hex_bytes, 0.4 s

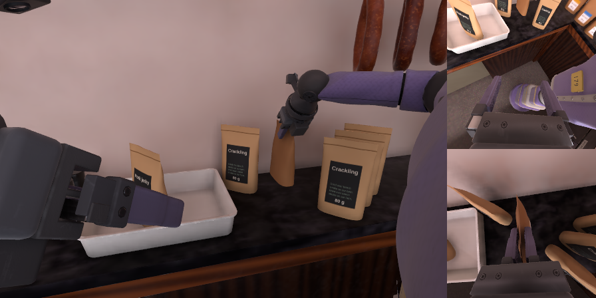R 153 220 673, -14 76 64, 98 1 21, 11. L -73 101 161, 37 61 70, 92 -11 -39, 68. Camera 406, -1 36 93, 100 2 0

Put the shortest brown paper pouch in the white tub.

7CE78D75F8198017E3DEC8037F7806800800800000
